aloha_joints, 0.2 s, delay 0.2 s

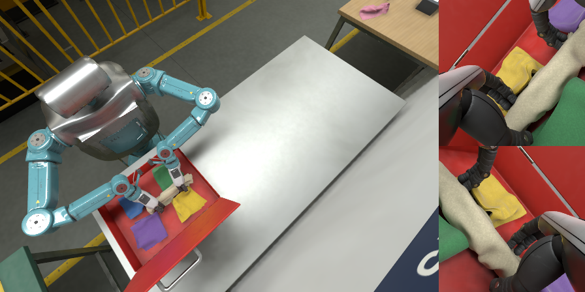R joints 95 34 -99 121 41 -73 82, 494 -74 27, 0 0 -100, 97 26 0, 50, tips 15 14 124, 21 79 126, 4 79 125. L joints 106 31 -111 123 43 -70 93, 490 73 33, 1 0 -100, -98 20 -1, 46, tips 15 -16 124, 21 -77 125, 4 -78 125. Torso joints 210. Base. Camera 812 112 1039, -32 21 -92, 63 77 -4
[1.855, 0.548, -1.933, 2.139, 0.748, -1.223, 1.630, 0.48, 0.015, -0.016, 0.124, 0.021, -0.077, 0.125, 0.004, -0.078, 0.125, 1.663, 0.601, -1.735, 2.115, 0.711, -1.282, 1.424, 0.53, 0.015, 0.014, 0.124, 0.021, 0.079, 0.126, 0.004, 0.079, 0.125, 0.210, 0.000, 0.000, 0.000]

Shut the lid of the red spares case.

[1.865, 0.551, -1.926, 2.144, 0.763, -1.227, 1.624, 0.55, 0.015, -0.012, 0.124, 0.021, -0.082, 0.125, 0.004, -0.082, 0.125, 1.675, 0.603, -1.725, 2.123, 0.729, -1.292, 1.419, 0.55, 0.015, 0.012, 0.124, 0.021, 0.081, 0.126, 0.004, 0.081, 0.125, 0.210, 0.000, 0.000, 0.000]
